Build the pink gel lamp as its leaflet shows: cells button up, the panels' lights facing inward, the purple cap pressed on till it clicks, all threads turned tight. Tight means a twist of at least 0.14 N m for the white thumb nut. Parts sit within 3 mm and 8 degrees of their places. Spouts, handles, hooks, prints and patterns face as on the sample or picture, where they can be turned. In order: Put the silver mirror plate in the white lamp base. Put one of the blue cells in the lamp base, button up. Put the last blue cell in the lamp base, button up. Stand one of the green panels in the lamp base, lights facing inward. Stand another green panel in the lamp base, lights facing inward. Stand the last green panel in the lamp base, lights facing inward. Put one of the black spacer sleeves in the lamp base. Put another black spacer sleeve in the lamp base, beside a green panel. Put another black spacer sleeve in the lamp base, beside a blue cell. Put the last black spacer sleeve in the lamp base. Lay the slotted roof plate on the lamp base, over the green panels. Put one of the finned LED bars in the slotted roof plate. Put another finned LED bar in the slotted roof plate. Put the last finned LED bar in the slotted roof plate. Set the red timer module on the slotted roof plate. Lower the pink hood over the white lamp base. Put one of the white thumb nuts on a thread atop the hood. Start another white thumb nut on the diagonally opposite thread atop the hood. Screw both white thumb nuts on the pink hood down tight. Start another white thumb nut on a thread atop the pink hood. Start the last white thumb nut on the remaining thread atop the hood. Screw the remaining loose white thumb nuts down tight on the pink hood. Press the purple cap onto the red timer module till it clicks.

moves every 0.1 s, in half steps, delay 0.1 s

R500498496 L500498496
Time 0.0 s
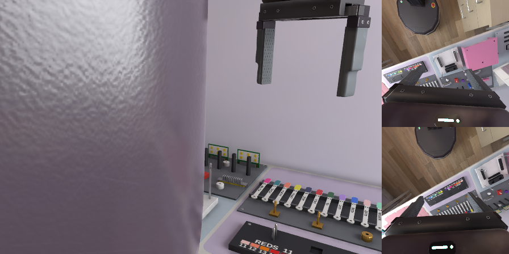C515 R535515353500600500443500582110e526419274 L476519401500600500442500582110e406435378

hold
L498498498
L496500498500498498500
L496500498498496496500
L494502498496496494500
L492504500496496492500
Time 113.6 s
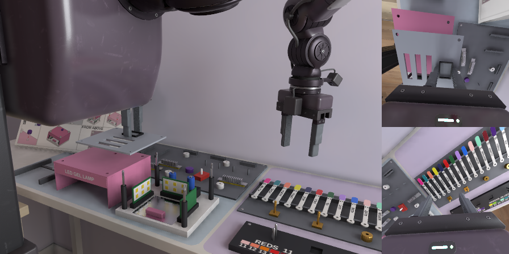C515 R562561423500600501553501415067e574460356 L466562454500600500548500588032e398467476

L589500409498498500500e630502491
L585502407498498500500e627506479
L582506414e622490464
L565514433e594490465
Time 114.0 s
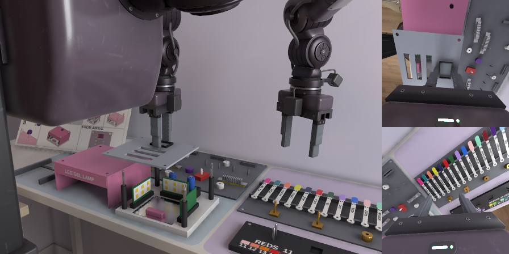C515 R562561423500600501553501415067e574460356 L489563433499600500547501588032e435464472

L542518458500500498500e557506477
L517512481e524508491
Le506504498
hold
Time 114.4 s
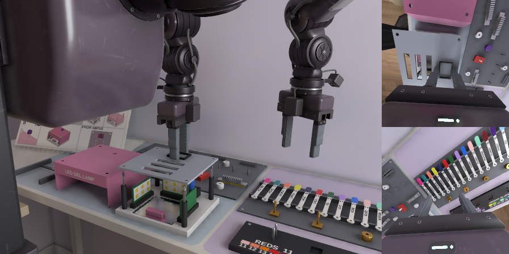C515 R562561423500600501553501415067e574460356 L495566427500600500547500588032e443465469

hold
L498498498
hold
hold
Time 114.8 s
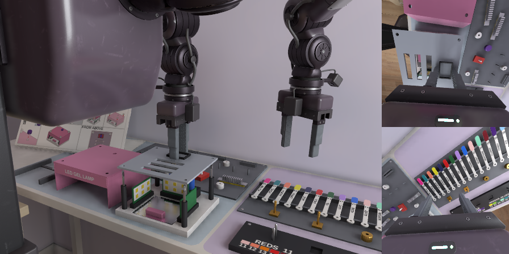C515 R562561423500600501553501415067e574460356 L495566427500600500547500588032e443465469

L494498500
hold
hold
hold
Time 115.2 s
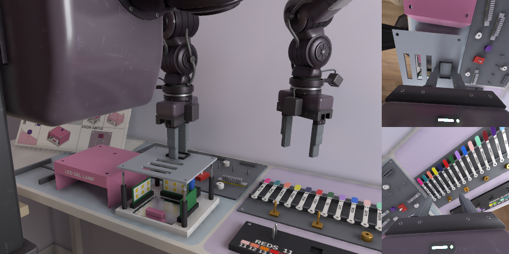C515 R562561423500600501553501415067e574460356 L494566427500600500547500588032e442465469

hold
L498502500
L498504500
L498506498
L498508498
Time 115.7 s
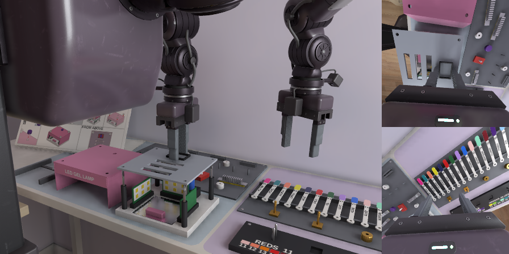C515 R562561423500600501553501415067e574460356 L495567427500600500547500588032e443466469

L496510500
L496510500
L498508498
L498508498
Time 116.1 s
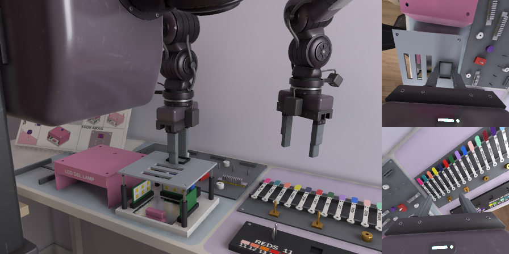C515 R562561423500600501553501415067e574460356 L494569427500600500547500588032e443467469

L498508498
L498508500
L498508500
L496508498
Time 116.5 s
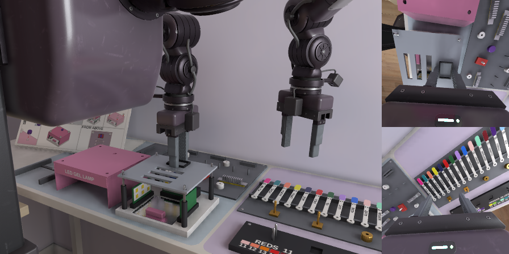C515 R562561423500600501553501415067e574460356 L495571427500600499547501588033e444468469

L498498500
hold
hold
L496498498
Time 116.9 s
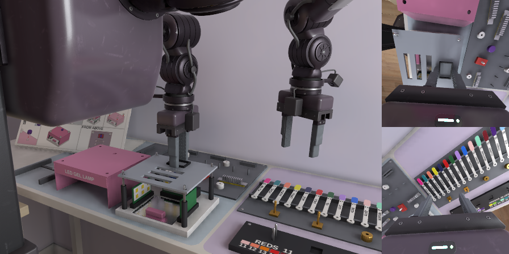C515 R562561423500600501553501415067e574460356 L495571427500600500547500588032e444468469

hold
hold
hold
L496500500
hold
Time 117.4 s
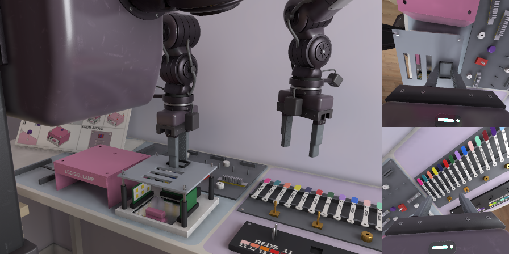C515 R562561423500600501553501415067e574460356 L494571427500600500547500588032e444468469

L496500498
hold
hold
L498500498
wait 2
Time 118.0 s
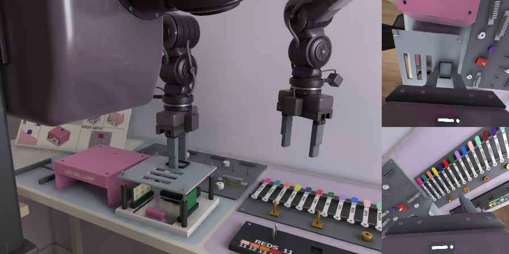C515 R562561423500600501553501415067e574460356 L494571427500600500547500588032e444469469

hold
L498502500
L498506500
L498508500
L498508500
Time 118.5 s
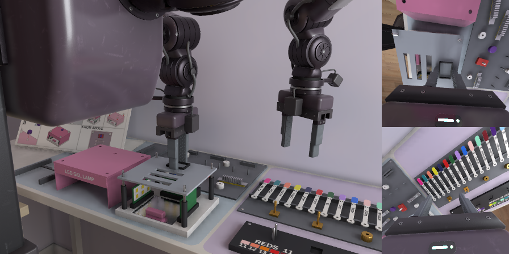C515 R562561423500600501553501415067e574460356 L494573427500600500547500588032e444470469

L498508500
L498508498
L496508498
L496508498
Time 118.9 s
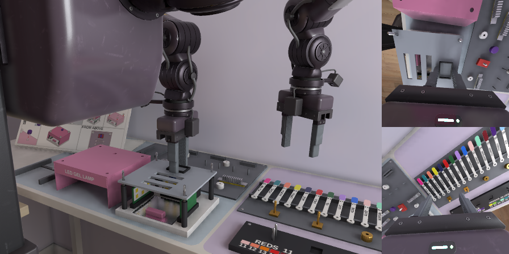C515 R562561423500600501553501415067e574460356 L494575427500600500547500588032e445471469

L498508498
L498508498
hold
L498498500
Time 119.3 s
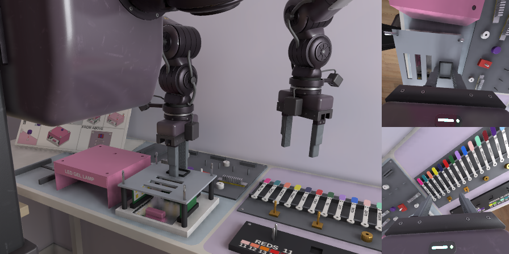C515 R562561423500600501553501415067e574460356 L494577427500600500547500588032e445472469

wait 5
L496498498500500500510
L496498500500500500508
hold
hold
hold
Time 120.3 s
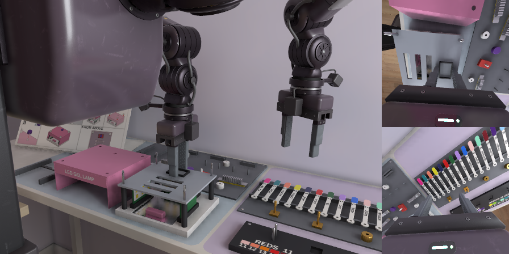C515 R562561423500600501553501415067e574460356 L494576427500600500547500588039e445472469

L498480502500506500500
L496454506500518500526
L492446534500546500500
L486454575500576500500
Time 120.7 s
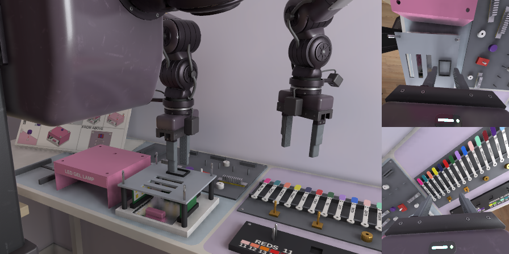C515 R562561423500600501553501415067e574460356 L494570429500600500556500583040e441466470

L481474601500592500500e443452513
L480496613500594500500e446462511
L480516613500594500500e460480508
L482532609500594500500e476494505
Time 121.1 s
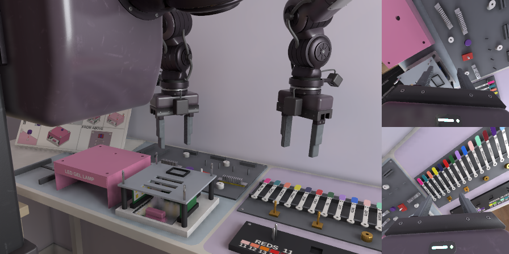C515 R562561423500600501553501415067e574460356 L490567451500600500596500530066e430458473

L483548603500590498500e483522511
L485558595502584498500e479552519
L484556575502570500500e491554515
L487546553502550500500e498544508
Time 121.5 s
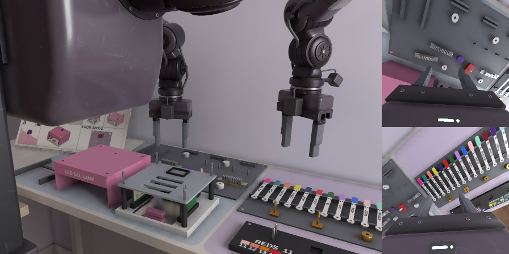C515 R562561423500600501553501415067e574460356 L487578473500600500594500466066e426466475

L493526526502528498500e500526504
Le500514502
hold
L498498498500500500500
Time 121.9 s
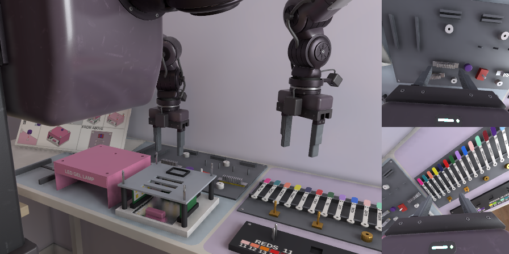C515 R562561423500600501553501415067e574460356 L486583478500600500586500449066e425469476

hold
hold
L500512498
L500532498
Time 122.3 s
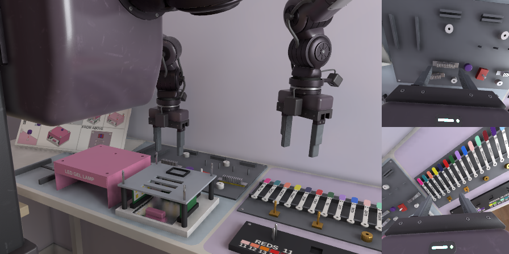C515 R562561423500600501553501415067e574460356 L486583479500600500586500449066e425469476

L500540498e508546502
L498536498500500500460e504544502
L496522500500500500460
L498506500500500500460
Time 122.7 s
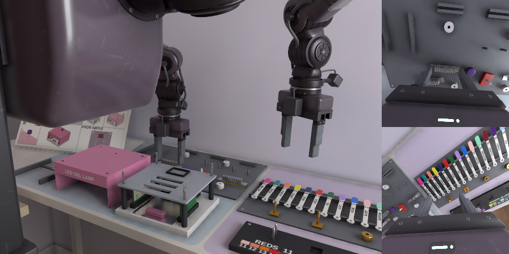C515 R562561423500600501553501415067e574460356 L486590478500600500586500449066e426476476

hold
hold
L498498498500500500490
L498500498500500500490
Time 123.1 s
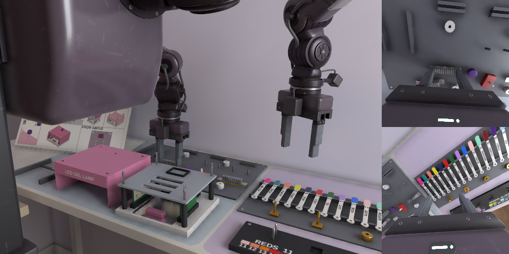C515 R562561423500600501553501415067e574460356 L486591478500600500586500449052e426477476

L498500498500500498490
hold
L498498500
hold
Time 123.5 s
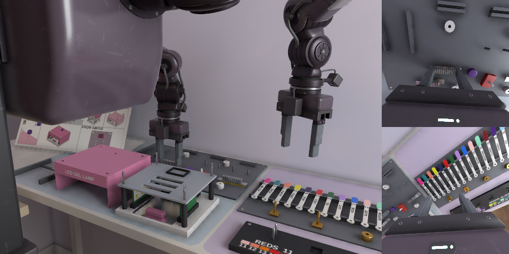C515 R562561423500600501553501415067e574460356 L486591478500600500586500449052e426477477

hold
hold
L499476482
L498450462
L499428440502498500500
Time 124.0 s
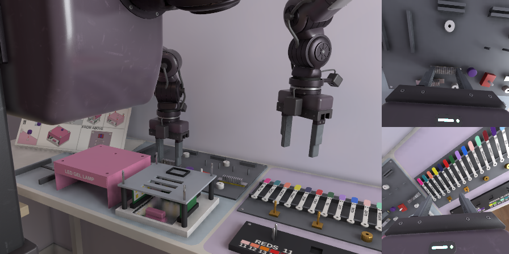C515 R562561423500600501553501415067e574460356 L486590477500600499586499449052e425476477

L498418422500498502500
L497418410500498502500
L497426404
L499440396498498500500e523470489
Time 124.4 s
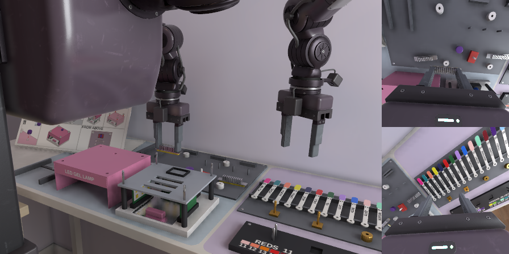C515 R562561423500600501553501415067e574460356 L486573461500600500587500451052e423468476

L498456388498496500500
L498478380
L498498380500498502500
L498520382
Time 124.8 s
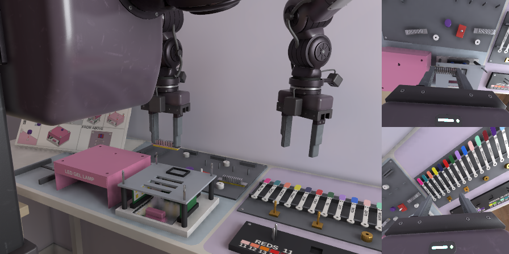C515 R562561423500600501553501415067e574460356 L486563437500600500588500452052e430463474

L496536392500498500500
L498540420
L497534452498498498500e537524480
L497520478
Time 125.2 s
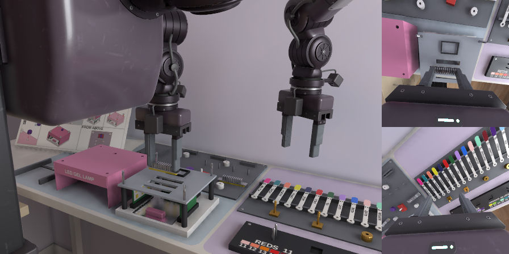C515 R562561423500600501553501415067e574460356 L487571414500600500588501453052e449471467

L496506494
hold
hold
hold
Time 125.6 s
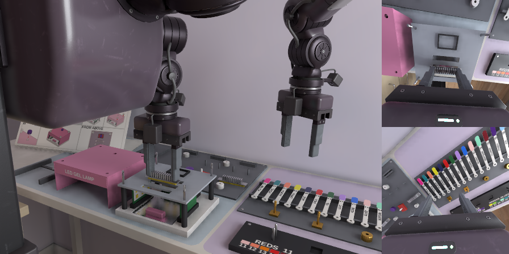C515 R562561423500600501553501415067e574460356 L486572412500600500589500454052e449472467

hold
L498500500
L496504498500502500500
L496506498
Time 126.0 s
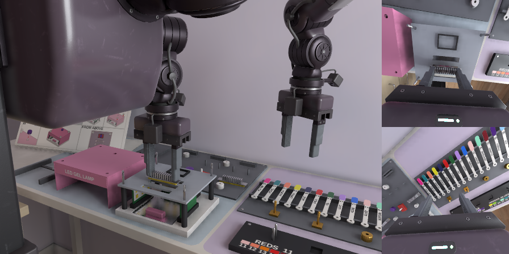C515 R562561423500600501553501415067e574460356 L487573412500600500589500454052e449472467

L498508500
L498508500
L496508498
L496506498
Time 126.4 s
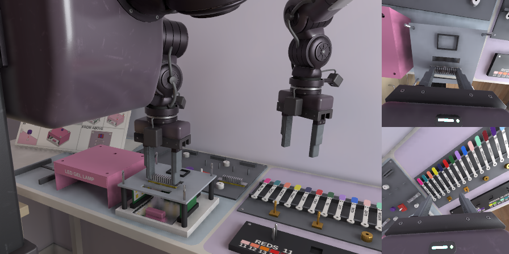C515 R562561423500600501553501415067e574460356 L486575412500600500588500453052e449473467

L498506500
L498506500
L498498500
hold
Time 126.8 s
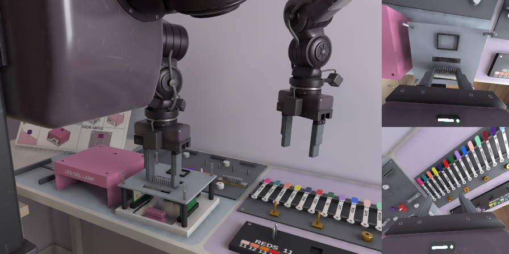C515 R562561423500600501553501415067e574460356 L486576412500600500588500453052e450474467

L498500500
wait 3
L496500498500500500510
L496500498500500500509
hold
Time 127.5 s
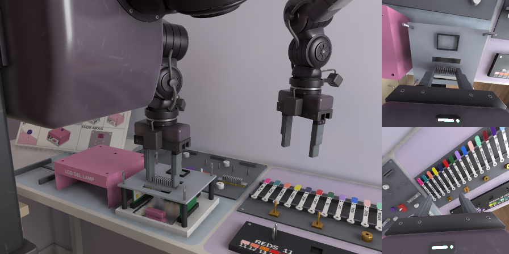C515 R562561423500600501553501415067e574460356 L486576412500600500588500453052e450474467

L498500500
L498498500500500500505
L496480506
L495458516
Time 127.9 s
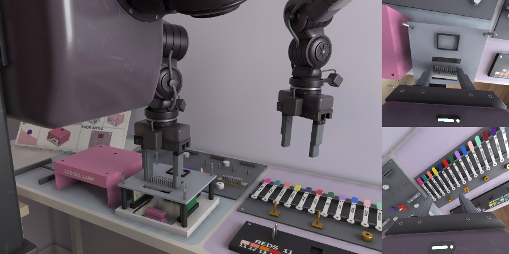C515 R562561423500600501553501415067e574460356 L486575412500600499588500453061e449473467

L487462549500496500500
L477484589500494500500
L472496614500494500500
L470500620500492500500
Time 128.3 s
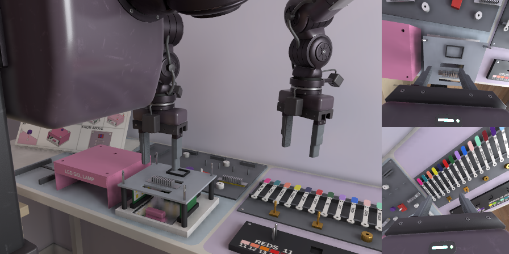C515 R562561423500600501553501415067e574460356 L483569426500600500590500456067e433468474

L470500620500492500500e409486521
L472498618502494500500
L472498618502494500500
L472500618500492500500
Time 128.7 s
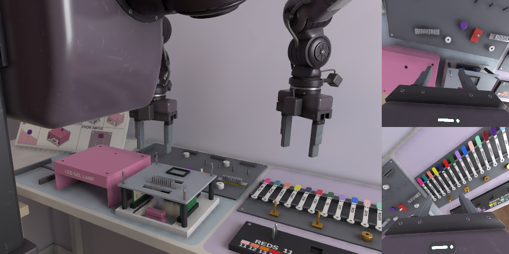C515 R562561423500600501553501415067e574460356 L477569453500600500592500460067e414466477

L475518601500494500500
L480544579502496500500
L488558545
L495556514e518524503
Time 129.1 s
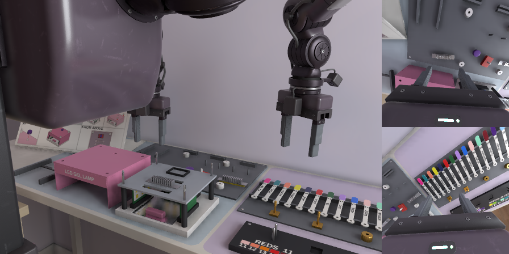C515 R562561423500600501553501415067e574460356 L472576473500600499593500464067e408470478

L500538498
hold
L500500498
hold
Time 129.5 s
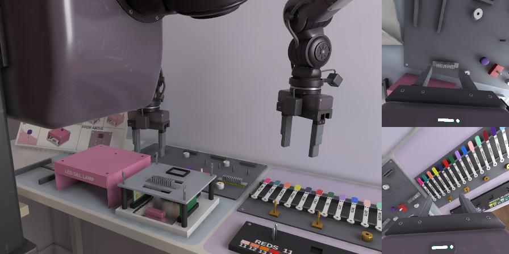C515 R562561423500600501553501415067e574460356 L472583474500600500593500464067e410472478

hold
L498512498e502518502
L498532498e500534504
L498540498e508540502
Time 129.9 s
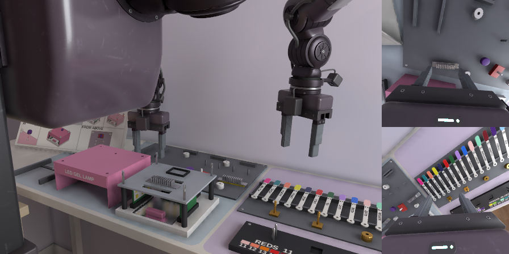C515 R562561423500600501553501415067e574460356 L472586474500600500593500464067e410475478

L498536498500498500460
L500522498500500500460
L500508498500500500460
hold
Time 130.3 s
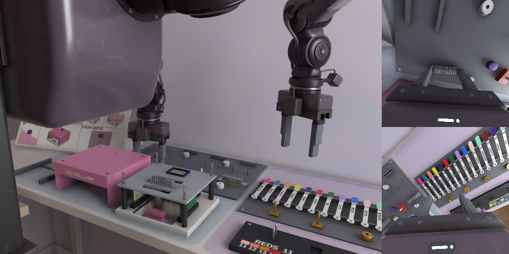C515 R562561423500600501553501415067e574460356 L472591474500600500593500464067e411479478

hold
L498498500500500500460
L498498500500500500490
L498498498500500500490
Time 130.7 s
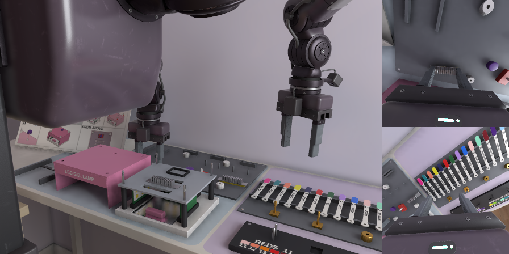C515 R562561423500600501553501415067e574460356 L472591474499600500594500465052e411479478

L498498498500500498490
hold
hold
hold
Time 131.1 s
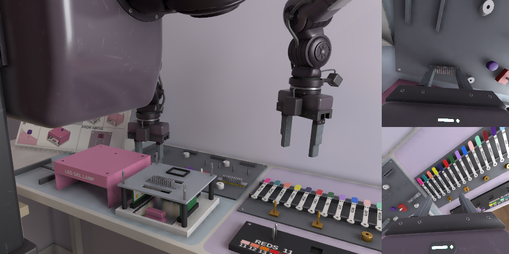C515 R562561423500600501553501415067e574460356 L472591474500600500594500465052e410479478

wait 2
R477498515500490500500 L501472482
R454496534500480500500 L504444462500502500500
R431500554500470500500 L507422442500504500500
R417508564500462500500 L510412423500504502500
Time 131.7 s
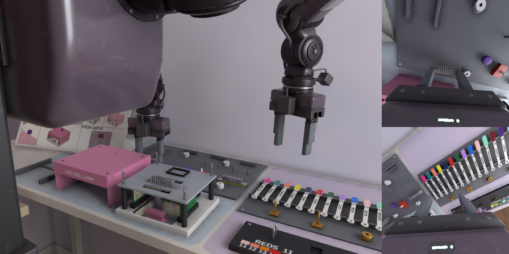C515 R557561427500600500559501419067e573460361 L473585470501600500593499464052e410477478

R415530567500460498500e459510596 L511410409500504502500e526456497
R421552562502464500500e455522596 L513416401500506502500e536456492
R431568556502468500500 L516432391500506500500e554468489
R442574547502472500500 L520452383498506500500e571458482
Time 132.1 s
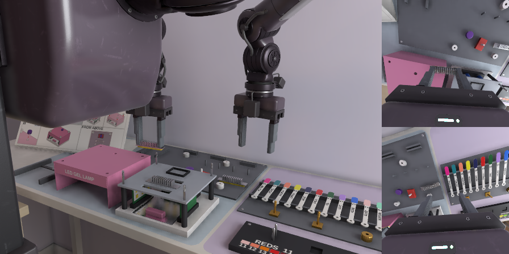C515 R538569443500600500581500441067e562464385 L476565449500600501592500460052e417466477

R458566532500480500500 L520480377498506502500e591468477
R473546519502488500500 L519506375500506502500e607498472
R488522509502494500500 L518532377500506500500e610526466
R498506502 L516548387498506498500
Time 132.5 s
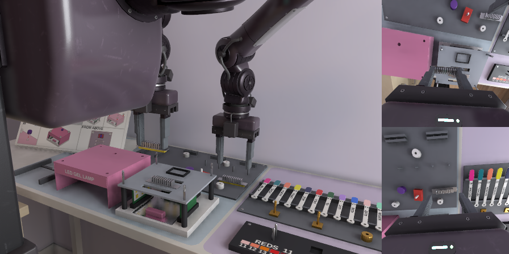C515 R529581449500600500588500453067e556470393 L480562426499600500590501457052e433462472

L512550417498504500500
L507540450500504500500
L503524476
hold
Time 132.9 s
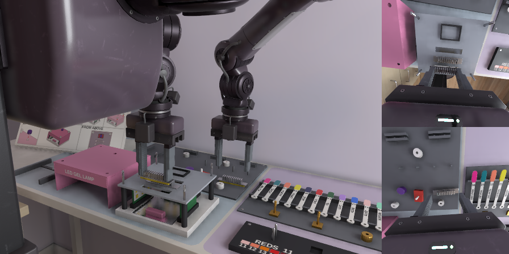C515 R529582450500600500588500453067e556471393 L483572406499600500588501453052e453472464

hold
hold
hold
hold
